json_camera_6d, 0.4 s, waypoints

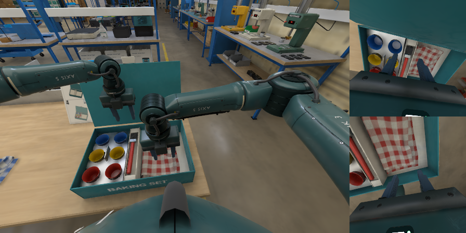R -36 133 454, 7 72 69, 99 -14 5, 51. L -204 2 540, 1 73 68, 99 -11 11, 52. Base. Head 0 43. Camera 557, 0 -73 -68
{"right": {"position": [-0.036, 0.133, 0.454], "rotation": [-0.135, -0.681, 0.720, 0.988, -0.142, 0.051], "gripper": 0.051}, "left": {"position": [-0.204, 0.002, 0.540], "rotation": [-0.155, -0.669, 0.727, 0.988, -0.115, 0.106], "gripper": 0.052}, "base": [0.000, 0.000, 0.000], "head": [0.001, 0.749]}

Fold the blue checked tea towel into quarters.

{"right": {"position": [-0.055, 0.114, 0.432], "rotation": [-0.135, -0.683, 0.718, 0.990, -0.130, 0.063], "gripper": 0.051}, "left": {"position": [-0.204, 0.002, 0.540], "rotation": [-0.155, -0.669, 0.726, 0.988, -0.114, 0.106], "gripper": 0.052}, "base": [0.000, 0.000, 0.000], "head": [0.002, 0.749]}
